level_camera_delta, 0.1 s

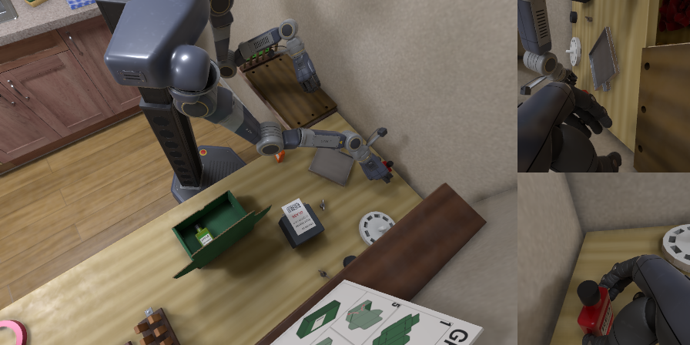R 577 896 452, 65 71 28, 40 0 -92, 48, tips 15 14 125, 23 77 126, 6 77 125, -10 40 66, -22 39 59. L 279 811 796, 61 79 7, -4 -5 100, 30, tips 15 -24 124, 21 -69 125, 4 -70 126, -12 -70 122, -27 -72 109. Base. Camera 953, 7 90 42, 100 -7 0

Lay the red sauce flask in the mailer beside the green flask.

R500500500500500500485t500509499i500496500m500496499r500500499l501500499 L500500500500500500499t500500500i500500500m500500500r500500500l500500500 B500500500
